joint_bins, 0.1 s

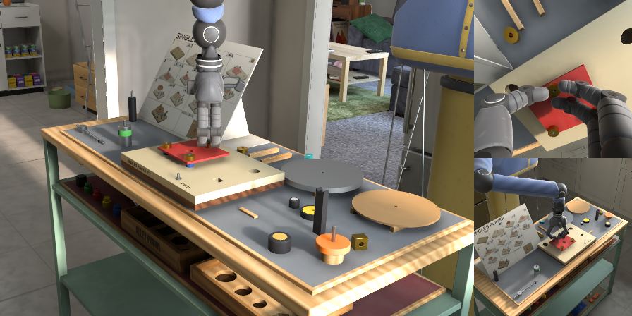R joints 90 42 -105 103 -76 -4 95, 741 -249 74, 0 -1 -100, 56 83 -1, 8, tips 0 -18 159, 15 17 160, -15 8 158. Torso joints 815. Base. Camera 1512 809 500, -60 -73 -33, -78 62 3

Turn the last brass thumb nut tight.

128 128 126 128 131 127 164 0 128 128 128 128 127 127 128 128 128 132 128 128 128
